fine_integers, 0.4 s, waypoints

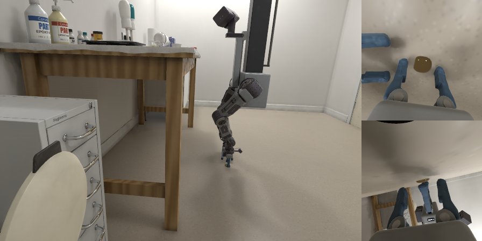R 98 -62 27, 1 84 -55, -100 2 0, 60. L 100 10 22, 0 -10 -99, 2 99 -10, 54. Base. Camera 342 1509 765, 8 -96 -28, -100 -9 3
9841,-6250,2655,-16066,16378,8693,5966,9952,989,2227,-263,-31351,1594,5450,0,0,0

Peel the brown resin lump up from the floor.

9822,-6453,2723,-16064,16398,8662,5966,9934,1080,2163,-238,-31420,-39,5450,0,4,4
